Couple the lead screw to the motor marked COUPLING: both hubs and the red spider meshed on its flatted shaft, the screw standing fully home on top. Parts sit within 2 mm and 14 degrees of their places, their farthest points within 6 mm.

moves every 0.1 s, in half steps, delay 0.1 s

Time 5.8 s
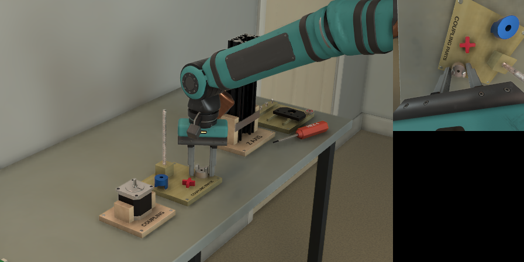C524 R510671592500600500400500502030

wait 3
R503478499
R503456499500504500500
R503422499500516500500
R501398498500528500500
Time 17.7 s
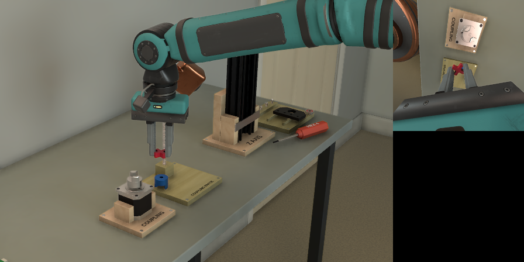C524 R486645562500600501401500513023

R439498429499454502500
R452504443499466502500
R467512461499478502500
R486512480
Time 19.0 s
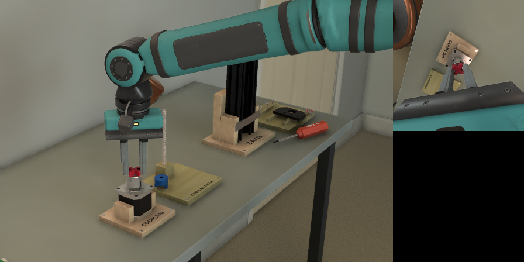C524 R475649550500600500401500485023

R501514498
R503508499
hold
hold
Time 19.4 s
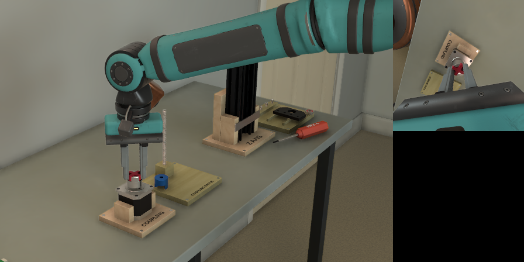C524 R474651550500600500401500485023

hold
R501500498500500500517
hold
hold
R503496499
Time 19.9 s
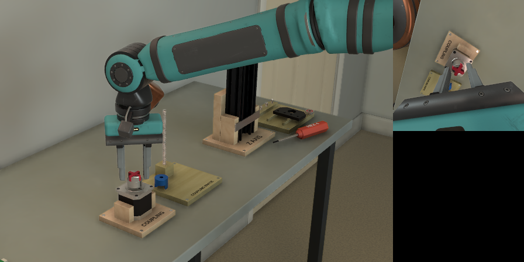C524 R474652550500600500401500485040

hold
hold
hold
R505480503500496500500
R507462508500494500500
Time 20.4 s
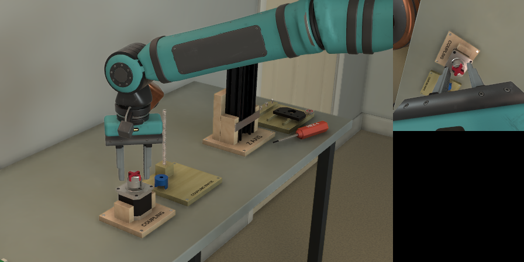C524 R474652550500600500401500485040

R514450524500488500500
R522452542500482500500
R533470567500476500500
R540490584500472500500
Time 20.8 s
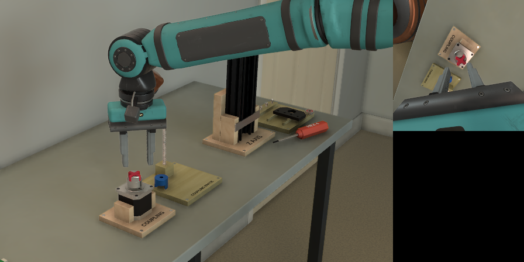C524 R477644554500600500403500477040

R543510591500470500500
R541522587500472500500
R537536573502474501500
R529548558502476501500
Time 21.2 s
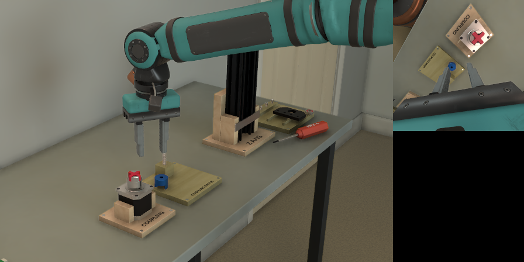C524 R484647570500600499409500460040

R522566542502476501500
R517576530500476500500
R510570519500482500500
R507554508
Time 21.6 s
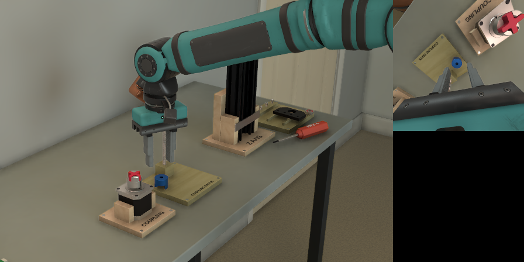C524 R487659577500600499415500447040

R503530502
hold
hold
hold
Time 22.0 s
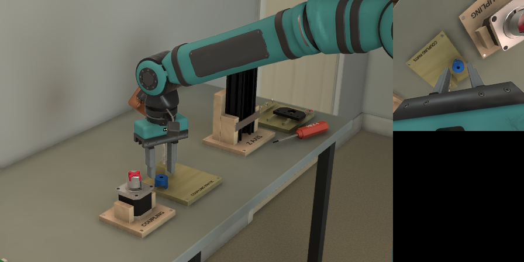C524 R487663577500600500416500446040

hold
R502508501
R502520501
R502526501
R503524499
R503514499
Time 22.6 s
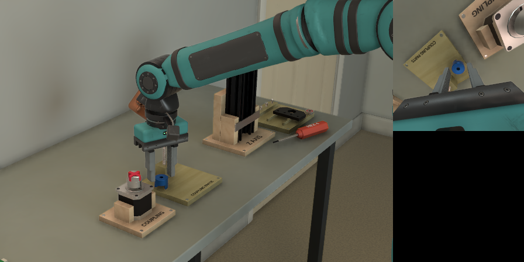C524 R487666577500600500416500446040

hold
R503500499
hold
R503498499
hold
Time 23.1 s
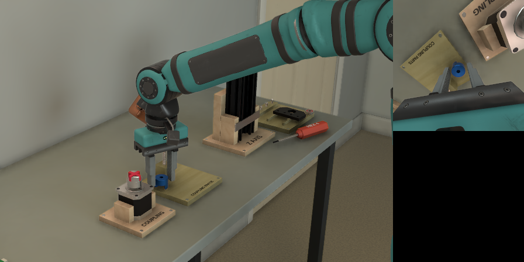C524 R487668577500600500416500446040

R503498499500500500460
hold
hold
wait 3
R501480498502498501500
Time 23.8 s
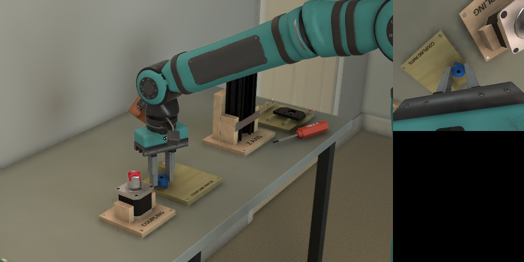C524 R487668577500600500416500446029

R500460496502494501500
R495430488500482500500
R492414477500470500500
R487408465500462500500
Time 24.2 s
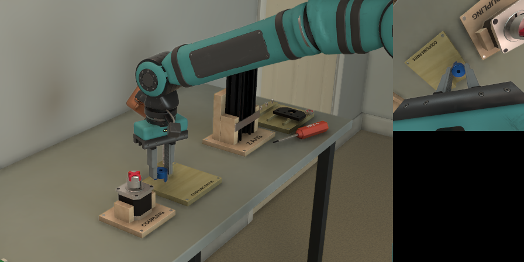C524 R486662576500600500419500442029

R483414453500460500500
R476424441500460500500
R470434428498460499500
R466442417499458502500
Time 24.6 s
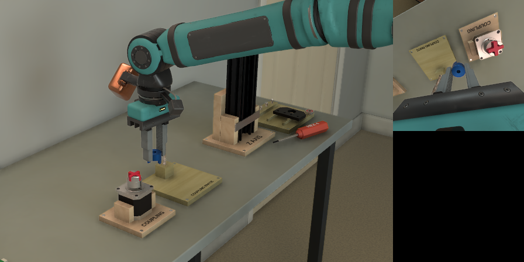C524 R482647567500600501437501422029

R465452411499458502500
R468470418499462502500
R472490431497468501500
R483510453498478499500
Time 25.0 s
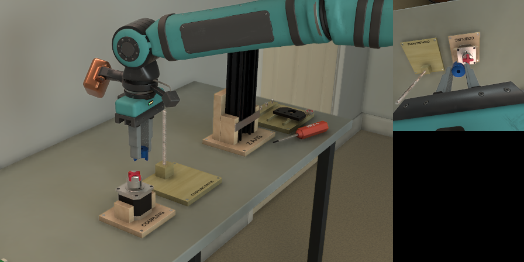C524 R477641554500600501454501411029

R490520474498486499500
R498518487
hold
hold
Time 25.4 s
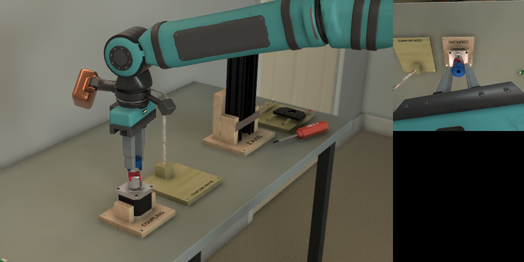C524 R475644549501600500462500408029

hold
R502502501501502503500
R502508501
R502512501
R503514499500502500500
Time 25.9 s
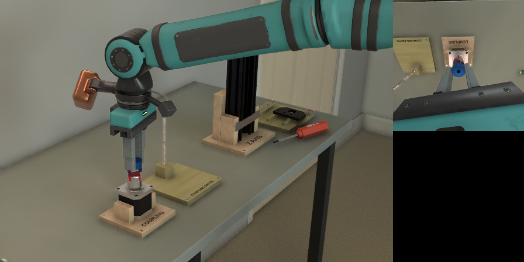C524 R475645550500600500461500408029

R501516498
R503518499
R503512499
hold
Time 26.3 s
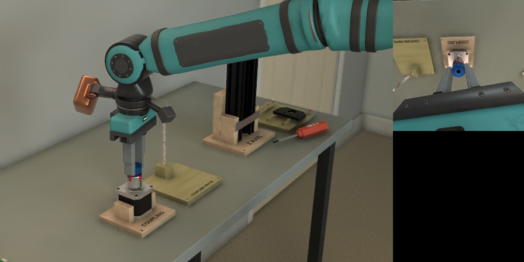C524 R475648550500600500460500408029

hold
R503498499500500500511
hold
hold
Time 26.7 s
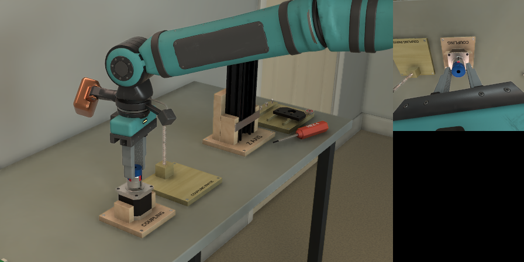C524 R475649550500600500460500408040

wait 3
R502478501
R503458506
R508432518
R514422536
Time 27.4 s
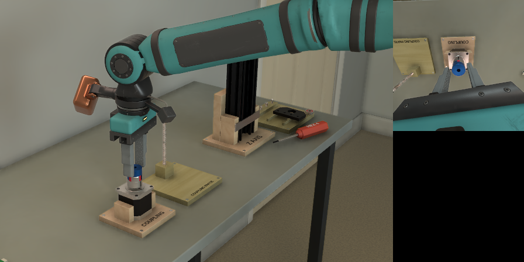C524 R475645550500600500460500408040

R520422557
R527432579
R534442602
R538448616
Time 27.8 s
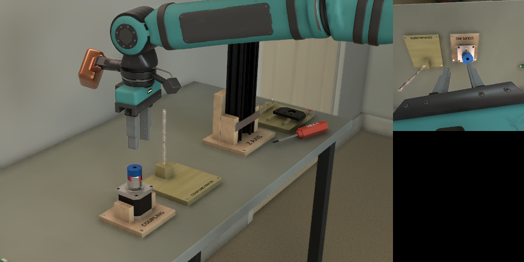C524 R477634558500600500460500408040

R542454625
R542460625
R539474614
R534492595
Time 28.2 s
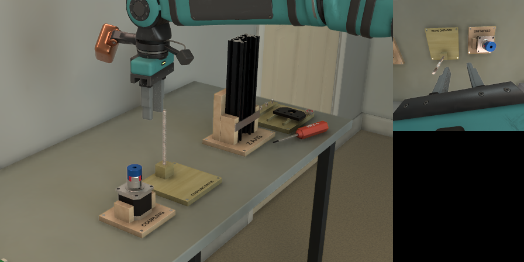C524 R483626578500600499460499408040

R524512564
R515522538
R507518516
hold
